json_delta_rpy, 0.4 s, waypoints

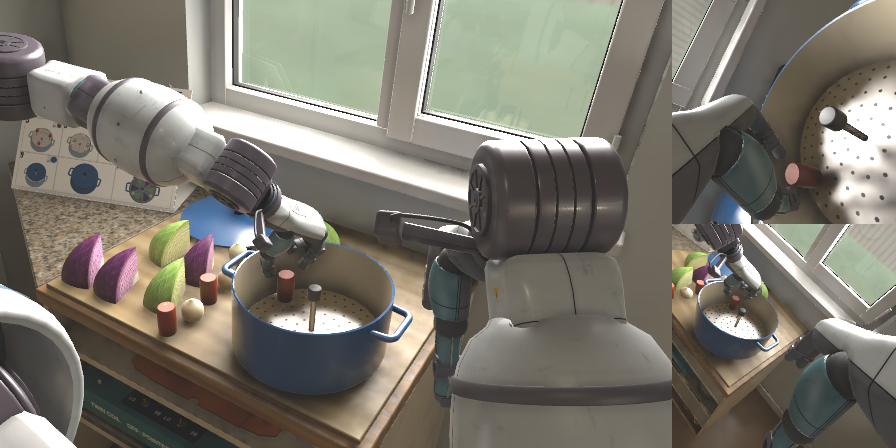R 451 -453 295, 0 0 -100, 92 39 1, 119, tips 21 -14 152, 30 130 154, 6 130 154. L 705 -105 116, 17 30 -94, -86 50 0, 26, tips 21 -26 153, 22 -91 154, 8 -54 93. Base. Camera -23 -551 672, 79 39 -48, 48 -87 9

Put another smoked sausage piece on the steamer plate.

{"right": {"position": {"x": -0.5, "y": 0.0, "z": 0.2}, "thumb": {"thumb_x": -0.1, "thumb_y": 0.1, "thumb_z": 0.0}, "index": {"index_x": 0.1, "index_y": -0.1, "index_z": 0.0}, "middle": {"middle_x": -0.1, "middle_y": -0.1, "middle_z": 0.0}}, "left": {"position": {"x": -27.6, "y": 27.7, "z": 84.2}, "rotation": {"roll": -6.6, "pitch": 4.0, "yaw": -6.1}, "grip": 0.24, "thumb": {"thumb_x": 0.1, "thumb_y": 1.8, "thumb_z": 0.0}, "index": {"index_x": -0.6, "index_y": -1.5, "index_z": 0.0}, "middle": {"middle_x": 0.0, "middle_y": -0.1, "middle_z": 0.2}}, "base": {"forward": -0.1, "left": 0.0, "turn_left": 0.0}}
